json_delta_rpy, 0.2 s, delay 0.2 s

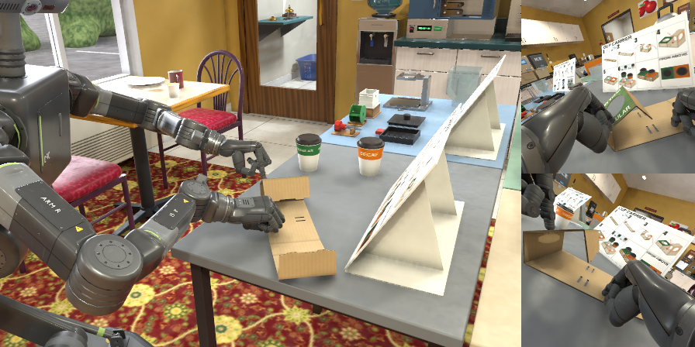R 586 -47 12, 46 20 -86, 88 1 47, 0, tips 21 44 81, 17 50 125, 6 43 75, -10 40 66, -22 39 60. L 576 99 84, 46 -36 -81, -88 -12 -45, 0, tips 21 -44 80, 17 -47 124, 6 -43 75, -10 -40 66, -23 -39 60. Base. Camera 505 -986 566, 5 92 -40, 100 -7 -4

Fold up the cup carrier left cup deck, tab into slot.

{"left": {"position": {"x": -0.1, "y": -2.2, "z": -3.9}}}
